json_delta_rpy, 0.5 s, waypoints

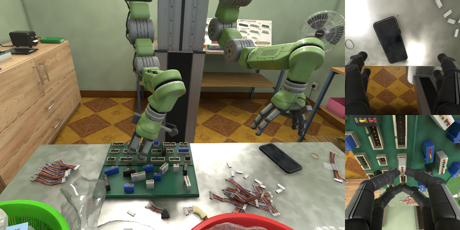R 512 -183 58, -1 -40 -92, 100 -2 0, 5, tips 18 -10 146, 18 11 146, -18 4 146, -18 -5 145. L 467 302 117, 0 0 -100, 0 -100 0, 126, tips 18 74 147, 18 -74 147, -18 -74 147, -18 74 147. Base. Camera 998 -104 490, -85 6 -51, 5 100 4

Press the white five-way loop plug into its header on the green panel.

{"right": {"position": {"x": -2.0, "y": 0.1, "z": -22.0}, "grip": 0.00, "thumb": {"thumb_x": 0.1, "thumb_y": 26.5, "thumb_z": -15.6}, "index": {"index_x": 0.0, "index_y": -37.7, "index_z": -24.8}, "middle": {"middle_x": 0.0, "middle_y": -36.1, "middle_z": -27.3}, "ring": {"ring_x": 0.0, "ring_y": 36.1, "ring_z": -26.4}}, "left": {"position": {"x": 0.1, "y": 0.0, "z": -0.3}, "rotation": {"roll": 0.0, "pitch": -0.1, "yaw": 0.0}}, "base": {"forward": -0.5, "left": -0.4, "turn_left": 0.0}}
